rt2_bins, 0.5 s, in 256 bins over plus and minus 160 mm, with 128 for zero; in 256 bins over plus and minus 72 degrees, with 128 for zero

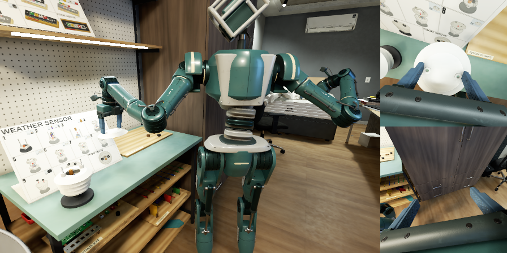R 265 -489 342, 70 48 -53, 66 -72 22, 110. L 15 594 211, 7 9 -99, 84 -53 1, 83. Base. Camera -868 270 504, 95 -5 -31, -5 -100 1

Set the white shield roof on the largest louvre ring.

0 128 128 128 128 128 128 0 38 159 129 132 126 129 82 128 128 128
